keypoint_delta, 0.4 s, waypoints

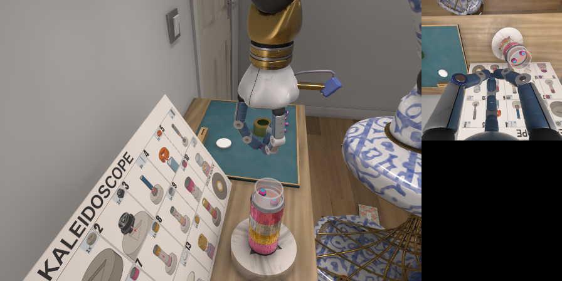R 78 300 378, 0 100 0, -70 0 -72, 8, tips 0 -11 146, 11 6 145, -11 6 146. Base. Camera 1364, -3 61 79, 100 5 0

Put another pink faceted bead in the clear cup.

R476514446493499493503499504t500507496i490495494m509495494 B500500500
